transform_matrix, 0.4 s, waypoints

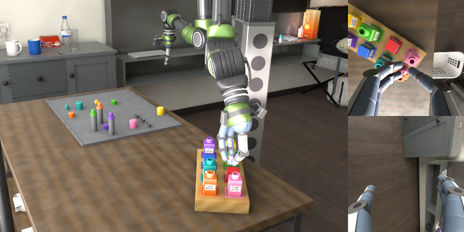R 225 -539 121, 26 -58 -77, 31 -71 63, 126, tips 0 -75 146, 12 74 147, -12 74 147. L 170 797 133, 2 -7 -100, -25 97 -7, 10, tips 0 13 144, 12 -14 146, -12 -14 146. Base. Camera 430 1627 574, -12 -92 -36, -99 12 2
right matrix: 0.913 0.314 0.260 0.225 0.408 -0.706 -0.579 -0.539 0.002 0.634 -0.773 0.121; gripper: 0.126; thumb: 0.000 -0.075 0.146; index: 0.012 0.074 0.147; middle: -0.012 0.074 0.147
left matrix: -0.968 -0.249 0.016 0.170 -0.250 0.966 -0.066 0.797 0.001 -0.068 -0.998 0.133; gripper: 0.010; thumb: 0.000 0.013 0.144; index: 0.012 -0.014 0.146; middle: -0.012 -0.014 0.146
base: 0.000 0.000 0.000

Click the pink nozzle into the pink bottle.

right matrix: 0.913 0.314 0.259 0.225 0.407 -0.707 -0.578 -0.539 0.002 0.634 -0.774 0.121
left matrix: -0.968 -0.250 0.015 0.160 -0.250 0.967 -0.057 0.810 -0.001 -0.059 -0.998 0.121; gripper: 0.000; thumb: 0.000 0.008 0.142; index: 0.012 -0.010 0.144; middle: -0.012 -0.010 0.145
